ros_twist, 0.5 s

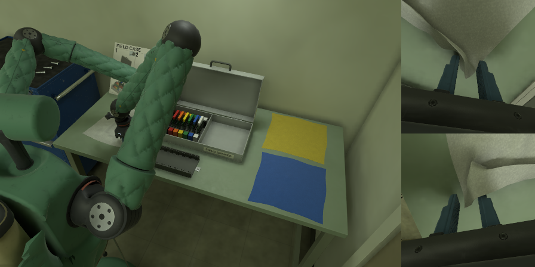R 536 20 883, 0 0 -100, 99 14 0, 28. L 762 19 885, 0 0 -100, 97 26 0, 27. Base. Camera -252 -603 1835, 70 22 -68, 33 -94 3

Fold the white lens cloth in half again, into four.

right_twist: {linear: {x: -0.005, y: -0.009, z: 0.018}, angular: {x: 0.00, y: 0.00, z: 0.00}}
right_gripper: {position: 0.028}
left_twist: {linear: {x: 0.003, y: -0.008, z: 0.018}, angular: {x: 0.00, y: 0.01, z: -0.11}}
left_gripper: {position: 0.027}
cmd_vel: {linear: {x: 0.000, y: 0.000}, angular: {z: 0.000}}
